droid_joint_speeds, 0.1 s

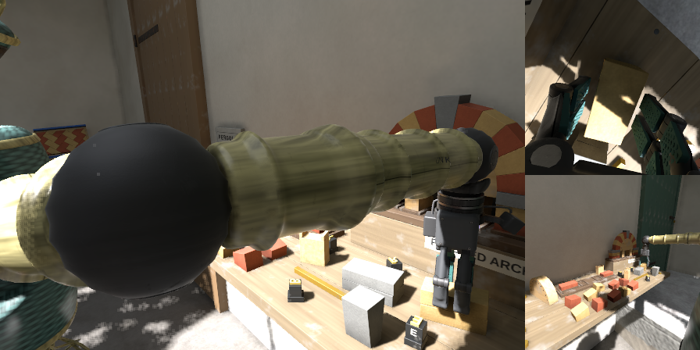R joints 121 61 54 80 -75 -84 -105, 793 -589 906, 0 0 -100, -88 -47 0, 66. Torso joints 509. Camera 297 -892 1246, 43 87 -23, 89 -46 -7

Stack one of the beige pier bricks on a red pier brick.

[-0.01, -0.01, 0.00, -0.01, 0.01, 0.00, -0.01, 0.68, 0.000]
